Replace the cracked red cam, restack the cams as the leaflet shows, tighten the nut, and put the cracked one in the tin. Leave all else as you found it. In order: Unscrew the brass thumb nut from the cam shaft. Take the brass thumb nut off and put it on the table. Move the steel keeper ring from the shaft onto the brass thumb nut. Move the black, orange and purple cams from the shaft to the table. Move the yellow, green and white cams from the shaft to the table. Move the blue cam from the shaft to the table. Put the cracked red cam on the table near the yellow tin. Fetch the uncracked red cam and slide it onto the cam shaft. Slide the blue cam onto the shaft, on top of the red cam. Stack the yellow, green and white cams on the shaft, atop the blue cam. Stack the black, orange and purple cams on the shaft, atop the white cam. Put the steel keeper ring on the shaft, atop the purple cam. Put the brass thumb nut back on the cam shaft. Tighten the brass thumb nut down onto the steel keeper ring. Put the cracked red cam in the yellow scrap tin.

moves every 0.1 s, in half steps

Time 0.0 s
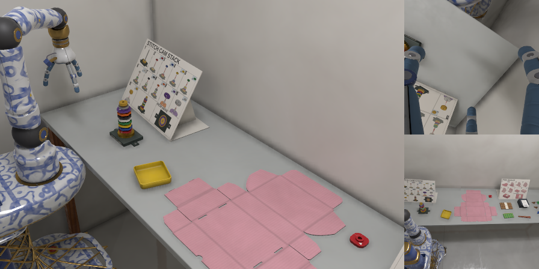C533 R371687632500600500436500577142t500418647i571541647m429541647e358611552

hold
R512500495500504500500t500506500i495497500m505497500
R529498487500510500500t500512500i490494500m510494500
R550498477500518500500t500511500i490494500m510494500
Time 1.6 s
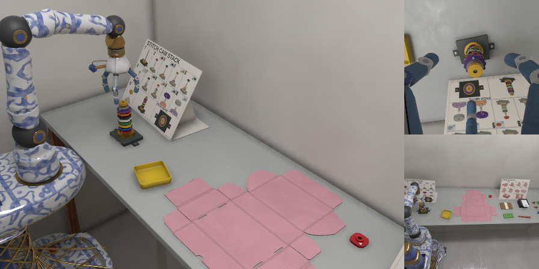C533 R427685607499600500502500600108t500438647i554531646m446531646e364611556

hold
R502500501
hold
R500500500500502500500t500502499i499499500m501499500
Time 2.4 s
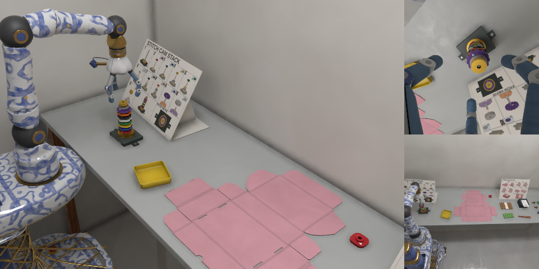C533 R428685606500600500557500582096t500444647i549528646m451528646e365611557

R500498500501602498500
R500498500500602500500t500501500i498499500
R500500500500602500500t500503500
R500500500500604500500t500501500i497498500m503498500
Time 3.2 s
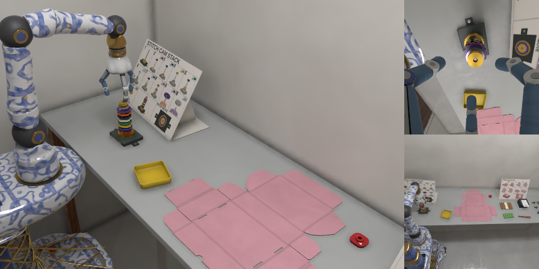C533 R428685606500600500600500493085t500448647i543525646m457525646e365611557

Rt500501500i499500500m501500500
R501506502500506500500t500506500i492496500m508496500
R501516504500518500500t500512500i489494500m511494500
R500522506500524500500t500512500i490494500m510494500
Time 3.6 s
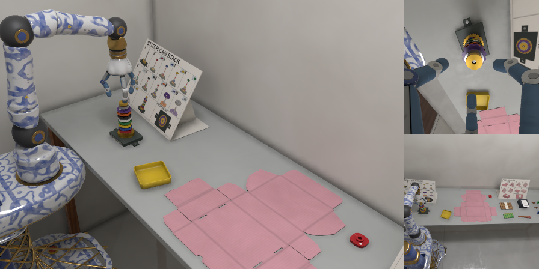C533 R428688607500600500599500484070t500455647i537521647m463521646e365611557

R500524508501526498500t500512500i490494500m510494500
R501526511502528499500t500512500i490494500m510494500
R500526508502528501500t500503500i497498500m503498500
R500524506500528500500t500508498i490494497m510494497
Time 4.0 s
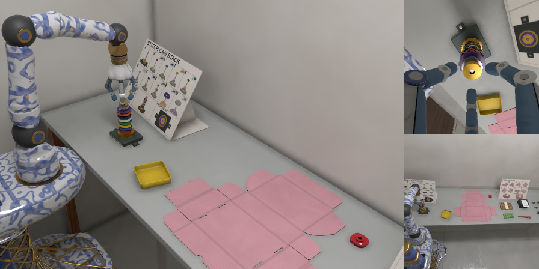C533 R428693609500600500593500463050t500466647i528516647m472516646e366612559

R500522508500526500500t500504500i497498500m503498500
R500516506500542500500t500507498i493496498m507496498
R501506502500570500500t500511497i488493496m512493496
R500500500500586500500t500501500i499499500m501499500
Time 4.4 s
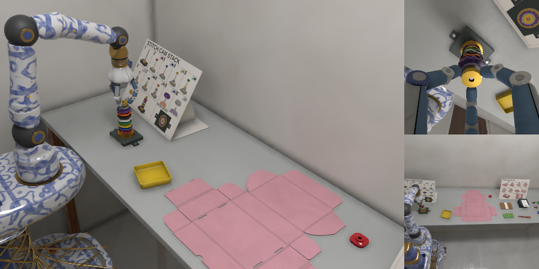C533 R428696610500600500569500428029t500476644i519510644m481512644e368612561

R500500500501588498500t500497502i505503502m495503502
R500500500501588498500i507506503m493503503
R500498500500590500500i505504502
R500498500500590500500i501501500
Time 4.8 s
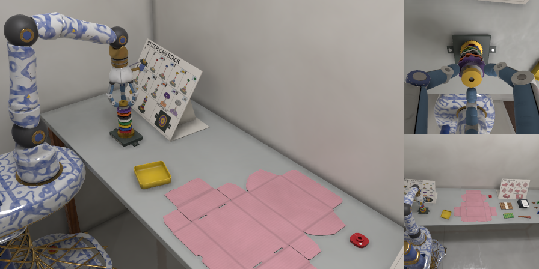C533 R428696610500600500508500400043t500471647i526515647m475515647e367612560

R500500500500590500500m500500499
R500500500500590500500m500500499
R500500500500590500500
R500500500500566500500
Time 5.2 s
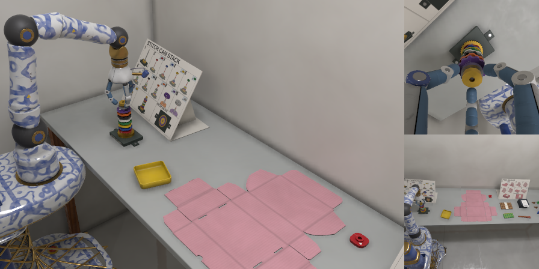C533 R428696610500600500444500417042t500471647i525514646m475515646e368612560

R500500500500528500500
hold
hold
Rt500504500i498499501m502499501
Rt500506500i497498501m503498501
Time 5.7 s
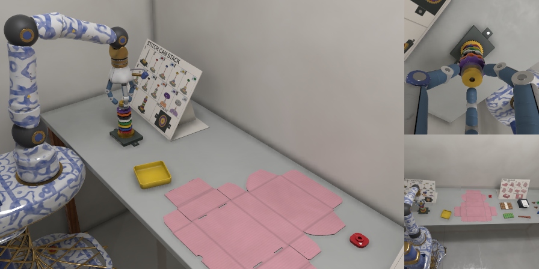C533 R428696610500600500439500421041t500472647i525514646m475515646e368612560

Ri496498500m504498500
Rt500506500i495497500m505497500
Rt500505500i495497500m505497500
R500498500500492500500t500505500i496497500m505497500
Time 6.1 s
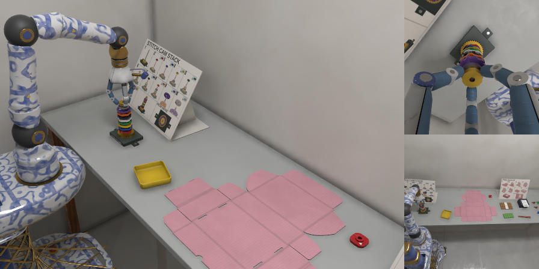C533 R428696610500600500439500421029t500479647i520512647m480512647e368612560

R500498500500454500500t500500499i499499500m505497500
R500500500500414500500t500504498i495497498m505497498
R500500500500396500500t500510495i489493494m511495494
R500500500500392500500t500515494i483489491m517493491
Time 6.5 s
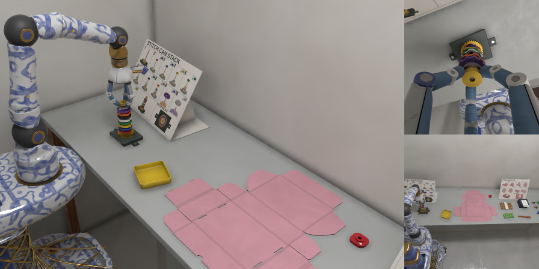C533 R428696610500600500490500401027t500480647i519512647m480510647e368612560

R500500500500390500500i483488491m518493491
R500498500500392500500i484488491
R502498501500392500500
R502498501500392500500
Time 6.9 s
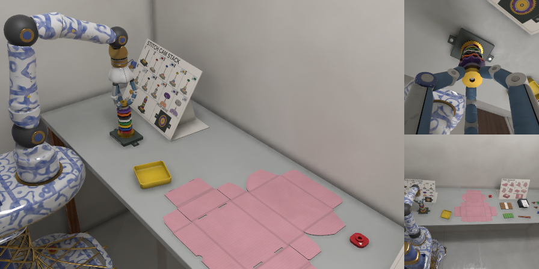C533 R428696610500600500567500426025t500480646i518511646m481510647e367612560

R502498501500392500500
R502498501500392500500
R502498501500392500500
R504498501500392500500
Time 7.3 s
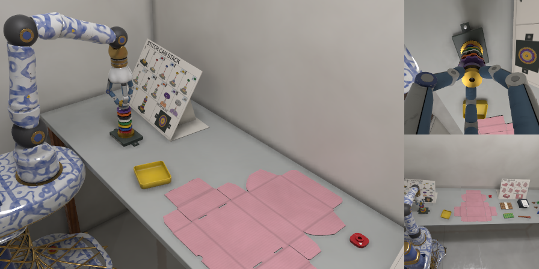C533 R428696610500600500599500490025t500480647i518511646m481510647e367612560

R504498501500392500500
R503498503500392500500
R501498502500392500500
R501498502500392500500
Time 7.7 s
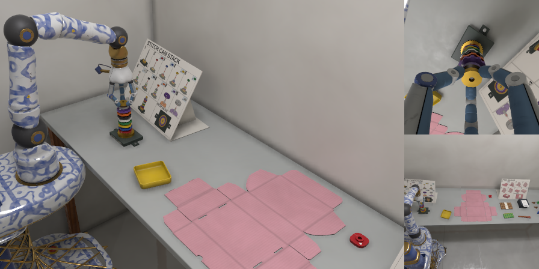C533 R428696610500600500567500574025t500480647i518510646m481510646e367612560

R501498502500392500500
R501498502500392500500
R501498502500392500500
R501498502500392500500
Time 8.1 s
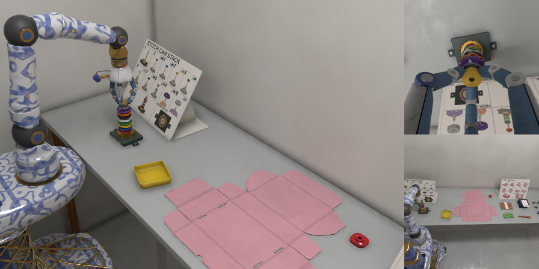C533 R428696610500600500501500600025t500480647i519510646m482510646e368612560

R501498502500392500500
R501498502500392500500
R499498502500392500500
R499498502502392501500
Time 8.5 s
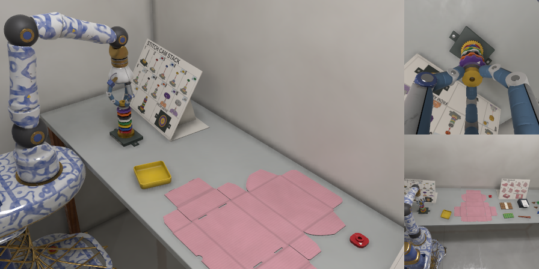C533 R428696610500600500420500560025t500480647i519510647m482510646e368612560

R499498502502392501500
R499498502500392500500
R499498502500392500500
R499498502500400500500
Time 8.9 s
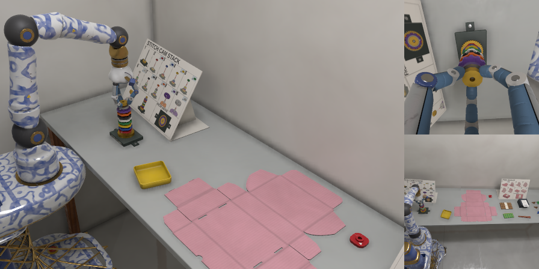C533 R428696610500600500402500481025t500480647i519510647m482510646e368612560

R500498500500438500500
hold
hold
hold
hold
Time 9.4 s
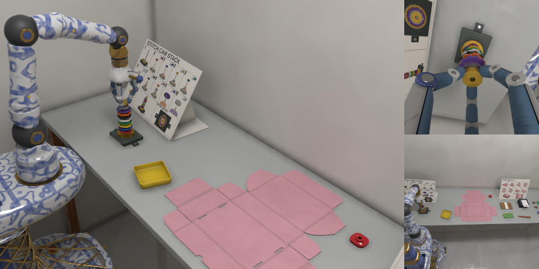C533 R428696610500600500410500456025t500480647i519510647m482511646e368612560

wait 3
Rt500507497i491495496m508496496
R500498500500508500500t500501500i499500500m501500500
R500498500500546500500t500499500i501500500m499500500
R498498499500588500500t500498500i501501500m499500500
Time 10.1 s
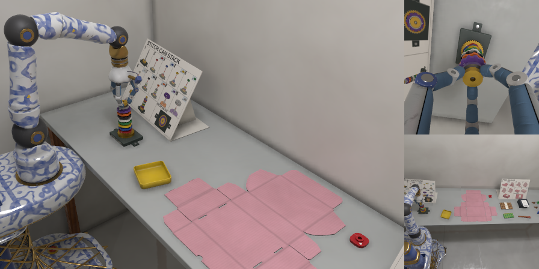C533 R428696610500600500405500470028t500479647i521511647m481512647e368612560

R498498499500606500500t500498499i501501499m498500499
R500500500500606500500t500498499i502502499m498501499
R500500500500608500500t500494500i504503500m495503500
R500500500500608500500t500494500i503502500m496502500
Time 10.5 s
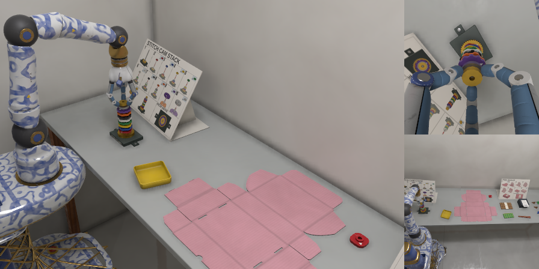C533 R428696610500600500408500540032t500477646i522512646m480512646e367612560

R500500500500608500500t500496500
R500500500500606500500
R500500500500608500500
R501500498500608500500
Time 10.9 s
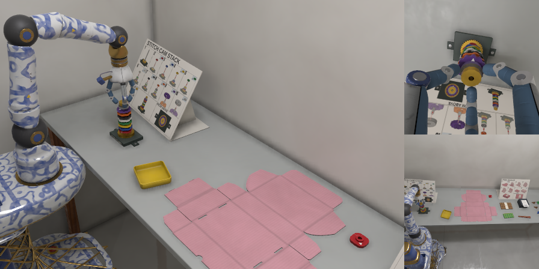C533 R428696610501600500478500598040t500472647i525514647m476514646e367612560

R501500498500606500500
R500500500500608500500
R500500500500608500500
R500500500502608501500
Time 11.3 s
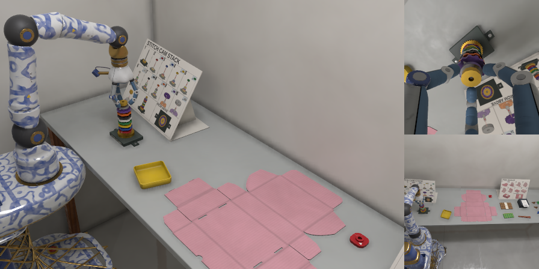C533 R428696610500600500557500582040t500472647i525514647m476514646e368612560

R500500500502608501500
R500498500500608500500
R500498500500608500500
R500500500500608500500
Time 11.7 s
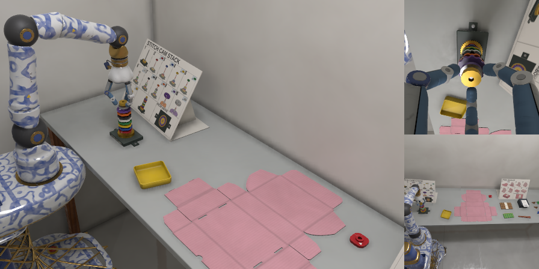C533 R428696610500600500599500513040t500472647i525514647m476514646e368612560

R500500500500606500500
R500500500500606500500
R500500500500608500500
R500500500500608500500
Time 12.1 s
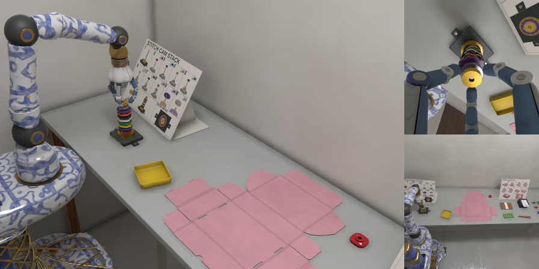C533 R428696610500600500576500436040t500472647i525514647m476514646e368612560

R500500500501608498500
R501500498499608498500
R500500500500608500500
R500500500500606500500t500503500i497499500m502499500
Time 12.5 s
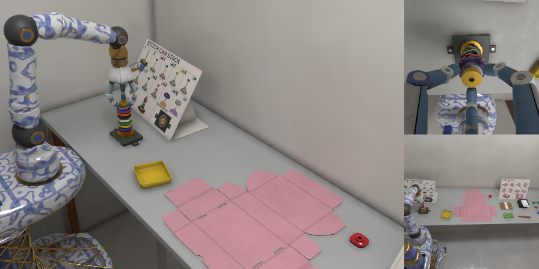C533 R428696610500600500503500400040t500472647i525514647m476514646e368612560

R500500500500606500500t500505500i496498500m503498500
R500500500500600500500i496498500m503498500
R500500500500562500500t500505500i496498500m503498500
R500498500500512500500t500505500i496498500m503498500
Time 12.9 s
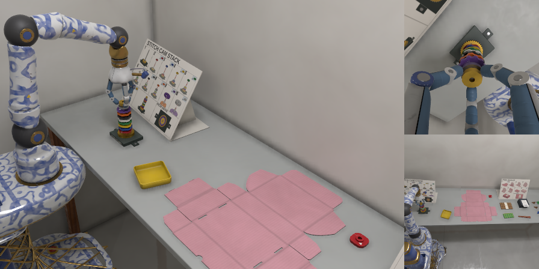C533 R428696610500600500440500420031t500477647i521512647m479512646e368612560

R500498500500456500500t500505500i496498500m503498500
R500500500500412500500t500500499i500500499m504498500
R500500500500394500500t500503499i496497498m504499499
R500500500500392500500t500506497i492494496m508497496
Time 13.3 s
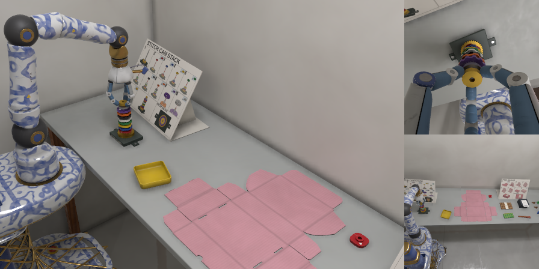C533 R428696610500600500490500400029t500478647i520512647m480511647e368612560

R500500500500392500500t500510496i488492494m511495494
R500500500500392500500i489492495
R500498500500392500500
R500498500500392500500i490493496
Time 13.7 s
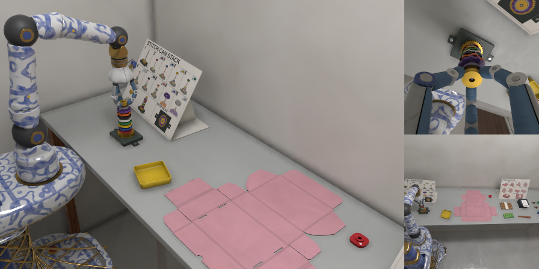C533 R428696610500600500567500426026t500480646i518511646m481510646e367612560

R500498500500390500500
R502498501500392500500
R502498501499394502500
R502498501499394502500
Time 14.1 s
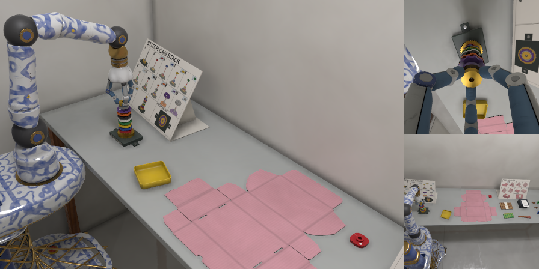C533 R428696610500600500600500500026t500479646i518511646m480510646e368612560

R502498501500392500500
R502498501500392500500
R502498501500392500500
R502498501500392500500
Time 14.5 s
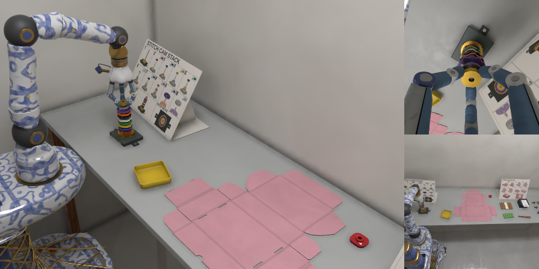C533 R428696610500600500567500574026t500479646i518510646m481510646e367612560

R502498501500392500500
R502498501500392500500i491493495m511497496
R502498501500392500500
R501498502500392500500
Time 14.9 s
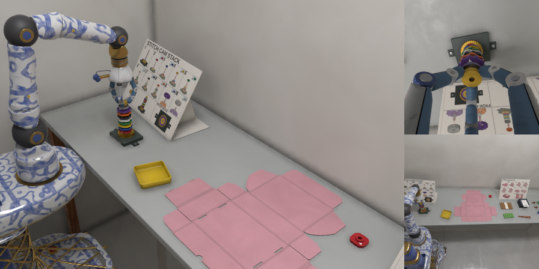C533 R428696610500600500491500600026t500479646i519510647m482511646e367612560

R499498502500392500500
R499498502500392500500i489494495m508495497
R499498502500392500500
R500500500500394500500
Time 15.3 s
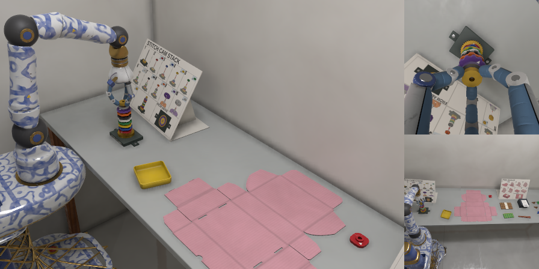C533 R428696610500600500420500560026t500479646i519510647m482510646e368612560

R500500500500392500500
R499498502500392500500
R500498500500392500500
R500500500500400500500
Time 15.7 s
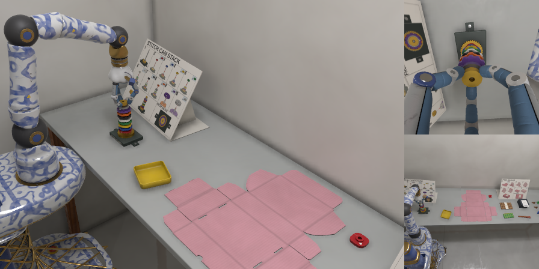C533 R428696610500600500402500481026t500479646i519510647m481510646e368612560

R500500500500440500500
R500498500500480500500
Rm509495496
hold
Rt500506497i492495496m507496496
Rt500502499i497498499m502499499
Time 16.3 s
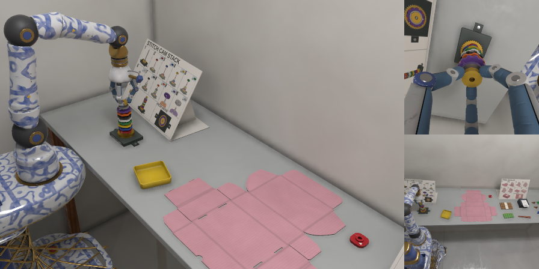C533 R428696610500600500410500456027t500479646i519510647m481511646e368612560

R500500500500508500500t500499500i501500500m499500500
R500500500500546500500t500499500i501501500m499501500
R500500500500588500500t500498500i501501500m498501500
R500500500500604500500t500498500i502502500m498501500
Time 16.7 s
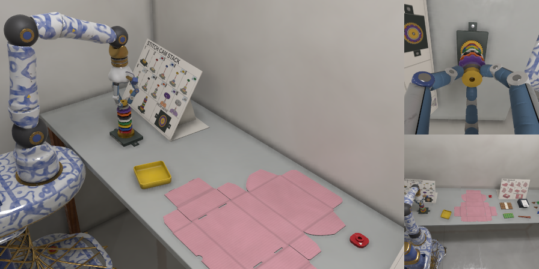C533 R428696610500600500401500489031t500477646i521511647m480512646e368612560

R500500500500606500500t500495500i504503500m496502500
R500500500500608500500
R500500500500608500500i502502500
R500498500500608500500
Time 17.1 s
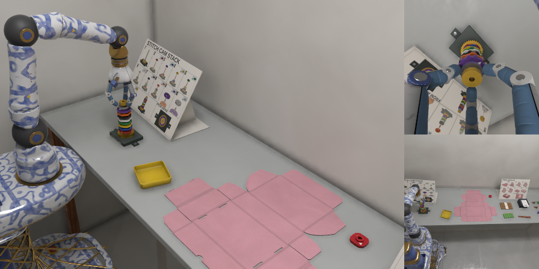C533 R428696610500600500425500566039t500473646i524514647m476514646e368612560

R500498500500608500500
R500500500500608500500
R500500500500608500500
R500500500500608500500
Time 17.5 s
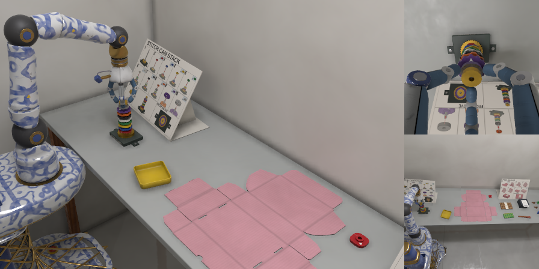C533 R428696610500600500488500599040t500472646i524514647m476514646e368612560

R500500500500608500500
R500500500500608500500
R500500500500608500500
R500500500500606500500
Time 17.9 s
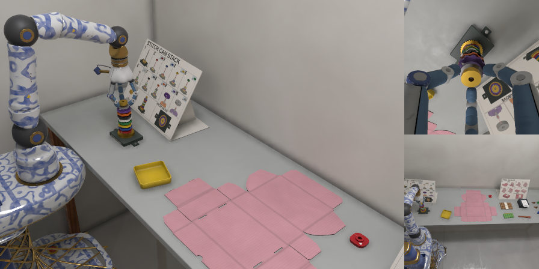C533 R428696610500600500565500576040t500472646i524514647m476514646e368612560

R500500500500608500500
R500500500500608500500
R500500500500606500500
R500500500501606498500
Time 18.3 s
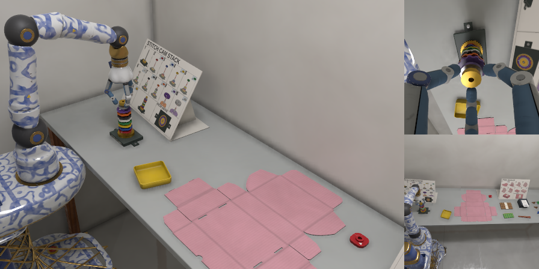C533 R428696610500600500600500502040t500472646i524514647m476514646e368612560

R500498500501608498500
R498498499500608500500
R500500500500608500500
R500500500500608500500
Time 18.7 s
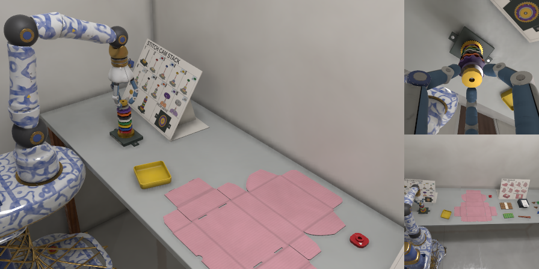C533 R428696610500600500561500421040t500472646i524514647m476514646e368612560

R501500498500606500500
R501500498500606500500
R500500500500608500500t500502500i497498500m502499500
R500500500501608498500t500505500i495497500m504498500
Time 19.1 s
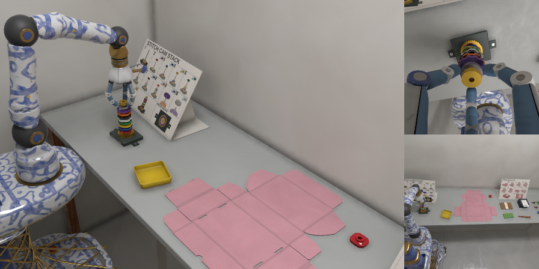C533 R428696610500600500493500400040t500472646i524514647m476514646e368612560

R500500500499600498500
R500498500500560500500t500505500i495497500m504498500
R500500500500510500500t500505500i495497500m504498500
R500500500500456500500t500505500i499499499m504498500
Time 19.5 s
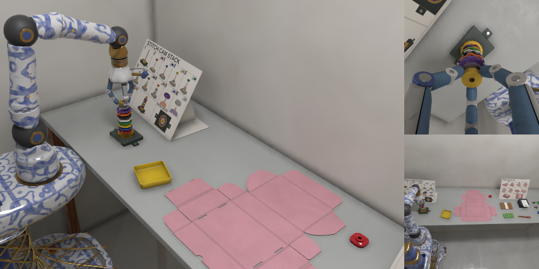C533 R428696610500600500441500419029t500478647i519511647m480512647e367612560

R500500500500412500500t500502499i497498498m502499499
R500500500499394502500t500505498i492495496m506497497
R500500500499392502500t500508496i488492494m511494494
R500500500500394500500
